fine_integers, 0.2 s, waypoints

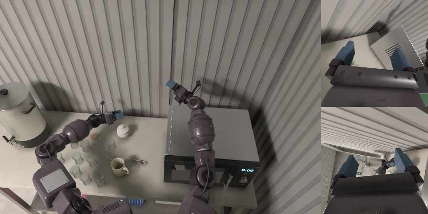R 870 115 495, 37 93 -8, 42 -24 -87, 94. L 778 442 183, 76 -65 -3, -49 -61 62, 94. Camera 41 -244 1362, 58 31 -75, 47 -88 0
86978,11548,49542,-16885,-1088,-6672,9400,77792,44172,18306,17815,-297,13321,9400

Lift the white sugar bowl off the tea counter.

87055,11563,49436,-16891,-1081,-6661,9400,77252,43713,17765,18342,-3026,13391,9400
